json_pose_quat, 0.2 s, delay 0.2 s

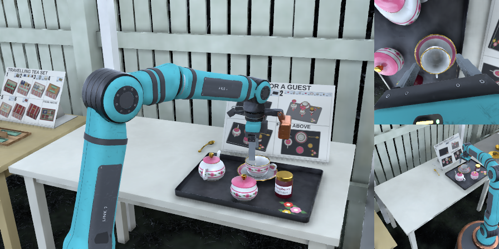R 758 44 102, 2 1 -100, 81 59 2, 93. Camera -222 -854 720, 57 74 -36, 78 -62 -4
{"arm": {"position": [0.758, 0.044, 0.102], "rotation": [0.007, 0.453, 0.891, 0.008], "gripper": 0.093}}

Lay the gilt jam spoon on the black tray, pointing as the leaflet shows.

{"arm": {"position": [0.731, 0.131, 0.121], "rotation": [0.037, 0.205, 0.978, 0.030], "gripper": 0.075}}
